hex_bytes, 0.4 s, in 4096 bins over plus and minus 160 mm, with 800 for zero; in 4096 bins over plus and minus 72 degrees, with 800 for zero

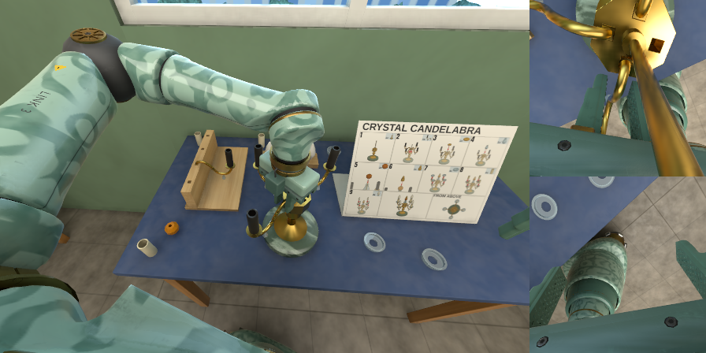R 436 285 110, 0 100 0, 84 0 -54, 110. L 43 368 252, 0 100 0, 69 0 -72, 22. Base. Head 21 48. Camera 565, 0 74 67, 100 0 0

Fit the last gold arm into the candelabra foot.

80080080080080080000078F7605C28008006C4ADA800800800800800
